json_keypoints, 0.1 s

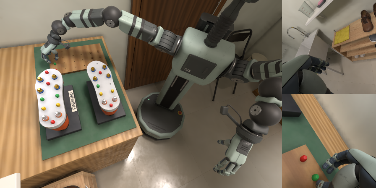R 355 -777 63, 0 0 -100, 82 -57 0, 24, tips 12 21 104, 20 57 105, 5 57 105, -8 34 55. L 545 135 249, 0 0 -100, -100 0 0, 81, tips 13 10 103, 18 -89 104, 3 -89 105, -11 -90 102. Base. Camera 750 -158 737, -53 -8 -84, -38 91 15
{"right": {"points": [355.1, -776.5, 182.5, 337.1, -764.1, 62.5, 373.3, -788.9, 62.5], "thumb": [12.4, 20.8, 104.0], "index": [20.3, 57.1, 105.4], "middle": [4.8, 57.4, 105.2], "ring": [-8.0, 34.0, 55.0]}, "left": {"points": [545.6, 135.1, 369.4, 495.1, 135.3, 249.5, 595.7, 135.3, 249.4], "thumb": [12.6, 10.3, 103.3], "index": [17.8, -89.0, 104.3], "middle": [3.3, -89.5, 105.3], "ring": [-10.6, -90.1, 102.1]}, "base": [0.0, 0.0, 0.000]}

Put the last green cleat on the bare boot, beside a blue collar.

{"right": {"points": [355.0, -776.7, 176.6, 337.2, -764.6, 56.5, 373.5, -789.5, 56.7], "thumb": [12.3, 21.0, 104.0], "middle": [4.8, 57.5, 105.2], "ring": [-8.0, 34.0, 55.1]}, "left": {"points": [545.6, 135.5, 369.3, 495.2, 135.6, 249.3, 595.8, 135.6, 249.2]}}
